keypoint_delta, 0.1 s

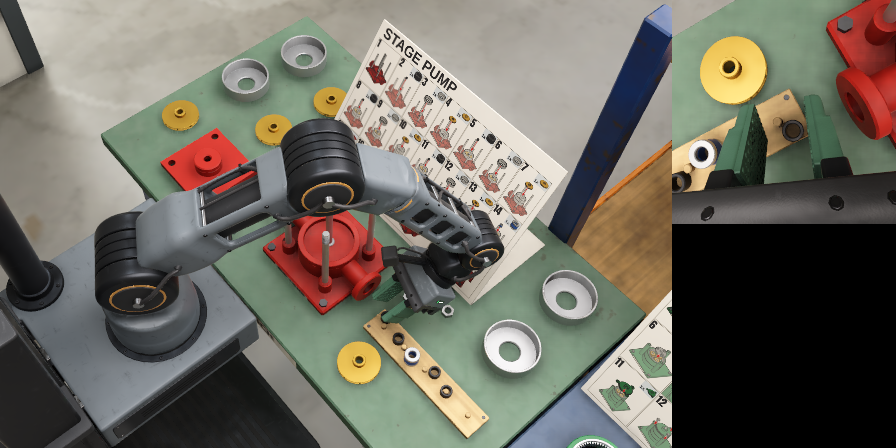R 111 1191 590, -66 71 -25, -35 0 94, 31. Base. Camera 1254, 2 85 53, 100 -2 0

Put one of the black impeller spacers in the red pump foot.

R499503500500500500500500500 B500500500
